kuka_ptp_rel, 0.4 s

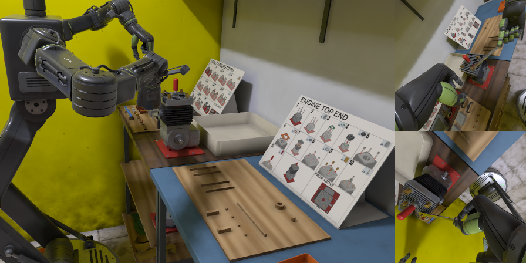R joints 61 71 -65 128 107 -58 137, 361 -117 251, 1 98 -18, 5 -18 -98, 0, tips 18 38 124, 17 48 124, 6 46 62, -11 43 55, -22 42 51. L joints 102 52 -78 129 85 -75 43, 388 103 343, 0 1 -100, -79 61 0, 10, tips 15 -29 124, 15 -65 126, 6 -44 74, -10 -40 66, -22 -39 60. Torso joints 466. Base. Camera 99 -1254 559, 35 87 -35, 93 -35 4

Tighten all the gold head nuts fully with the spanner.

R: PTP_REL {A1 -1.46, A2 1.60, A3 -0.83, A4 4.58, A5 -5.06, A6 4.96, A7 6.45}
R: GRIP(0.2)
L: PTP_REL {A1 0.01, A2 0.09, A3 0.02, A4 0.08, A5 0.03, A6 0.01, A7 -0.01}
L: GRIP(9.6)
